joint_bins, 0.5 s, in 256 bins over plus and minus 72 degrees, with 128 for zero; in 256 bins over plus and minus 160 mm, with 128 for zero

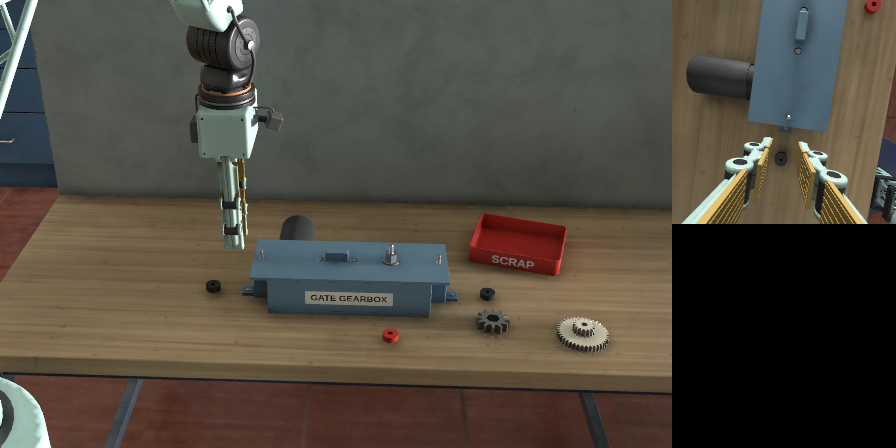R joints 30 28 125 0 26 -120, 551 -297 130, 1 0 -100, -100 0 -1, 34. Torso joints 150. Base. Camera -731 -521 884, 87 3 -50, 4 -100 1

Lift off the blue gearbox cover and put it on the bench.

143 131 112 128 141 113 49 128 128 128 128
